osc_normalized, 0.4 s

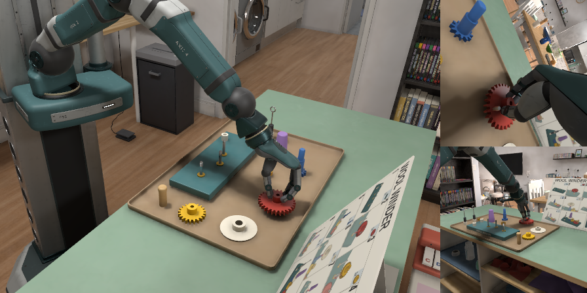R 671 286 46, 18 -18 -97, 74 68 1, 15, tips 15 27 125, 21 58 126, 3 57 126. Camera 1184 -315 640, -67 54 -52, 61 79 4

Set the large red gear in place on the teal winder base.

[-0.423, -0.203, 0.267, 0.000, 0.000, 0.000, 0.99, -0.001, 0.025, -0.006, -0.001, -0.002, -0.001, 0.003, 0.002, 0.000]
